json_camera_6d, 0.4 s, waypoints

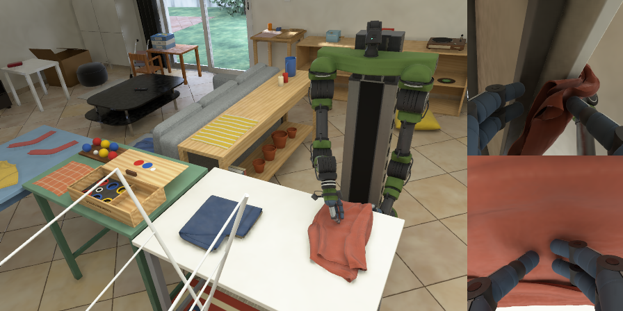R 447 267 1499, 37 87 32, 41 -47 78, 12, tips 0 -15 146, 12 14 147, -12 14 146. L 597 274 1602, -69 -19 -69, 39 -91 -14, 44, tips 0 31 146, 12 -29 147, -12 -30 146. Base. Camera 1852, -9 -85 -52
{"right": {"position": [0.447, 0.267, 1.499], "rotation": [-0.831, 0.162, 0.533, 0.411, -0.465, 0.784], "gripper": 0.012, "thumb": [0.000, -0.015, 0.146], "index": [0.012, 0.014, 0.147], "middle": [-0.012, 0.014, 0.146]}, "left": {"position": [0.597, 0.274, 1.602], "rotation": [0.603, 0.369, -0.707, 0.394, -0.909, -0.139], "gripper": 0.044, "thumb": [0.000, 0.031, 0.146], "index": [0.012, -0.029, 0.147], "middle": [-0.012, -0.030, 0.146]}, "base": [0.000, 0.000, 0.000]}

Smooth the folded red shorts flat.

{"right": {"position": [0.447, 0.268, 1.499], "rotation": [-0.831, 0.163, 0.532, 0.412, -0.464, 0.784], "gripper": 0.012, "thumb": [0.000, -0.015, 0.146], "index": [0.012, 0.014, 0.148], "middle": [-0.012, 0.014, 0.147]}, "left": {"position": [0.597, 0.264, 1.597], "rotation": [0.603, 0.369, -0.707, 0.393, -0.909, -0.139], "gripper": 0.038, "thumb": [0.000, 0.026, 0.146], "index": [0.012, -0.025, 0.147], "middle": [-0.012, -0.026, 0.146]}, "base": [0.000, 0.000, 0.000]}
